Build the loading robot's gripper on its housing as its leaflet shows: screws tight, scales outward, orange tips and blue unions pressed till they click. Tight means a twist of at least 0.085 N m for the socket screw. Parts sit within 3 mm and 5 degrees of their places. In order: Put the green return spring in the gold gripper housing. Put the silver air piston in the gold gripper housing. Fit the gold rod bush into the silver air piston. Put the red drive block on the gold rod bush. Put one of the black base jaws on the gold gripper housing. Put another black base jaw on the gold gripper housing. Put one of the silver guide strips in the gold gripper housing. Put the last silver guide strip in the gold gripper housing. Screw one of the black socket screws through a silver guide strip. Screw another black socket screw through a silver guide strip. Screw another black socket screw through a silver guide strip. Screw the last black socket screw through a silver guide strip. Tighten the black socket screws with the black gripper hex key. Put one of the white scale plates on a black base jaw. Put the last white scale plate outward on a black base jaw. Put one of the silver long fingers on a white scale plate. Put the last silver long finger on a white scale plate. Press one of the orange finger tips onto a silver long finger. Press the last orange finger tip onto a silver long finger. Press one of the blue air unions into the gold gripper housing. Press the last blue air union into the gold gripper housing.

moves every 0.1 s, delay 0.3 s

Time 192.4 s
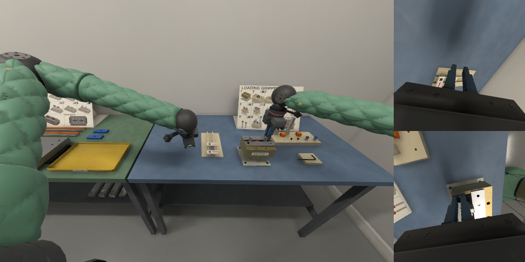C535 R591604383500600500489500401008e675550288 L491607378501587550482451585016e371521356

R500499498500551500500
R500499498500552499500e497502505
R500499498500551499500 Le501506502
R500499498500552500500e498499503
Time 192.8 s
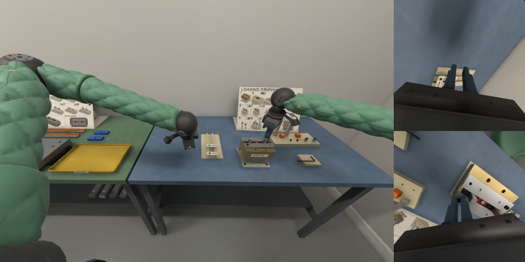C535 R591607383499600500421499438008e675551288 L491610378500587550481451585016e371522356

R500499498500552500500
R500499497500552500500
R500499498500553500500
R499499498499553500500e498500504
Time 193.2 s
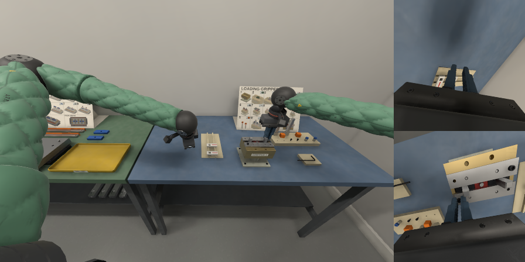C535 R591605383499600500401499512008e675550288 L491609378501587550481451585016e371522356

R499499498499551500500
R499499498500551500500
R499499498500551500500
R499499498500551500500e497500505
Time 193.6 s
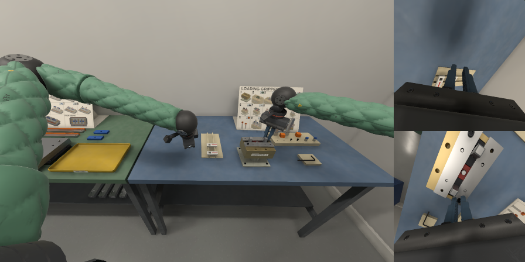C535 R591606383500600500440499580008e675550288 L491609378500587550481451585016e371522356

R499499498500552500500
R499499498500549500500
R499499499500530500500
hold
